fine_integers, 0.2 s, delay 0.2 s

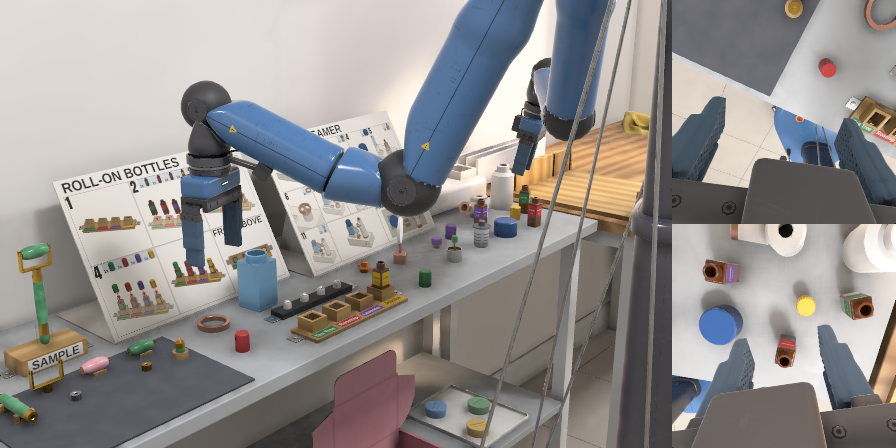R 292 -630 139, 22 4 -97, 4 -100 -4, 56. L 522 309 207, 0 0 -100, 0 -100 0, 94. Base. Camera -252 1427 681, 43 -85 -31, -90 -45 -1
29247,-63010,13866,-30823,-593,-3439,5573,52211,30908,20695,31410,1,-3,9400,0,0,0

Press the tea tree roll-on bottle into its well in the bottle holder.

30271,-70773,10161,-30978,-1694,-3892,5572,52232,30916,20677,31416,1,-4,9400,-3,-5,1
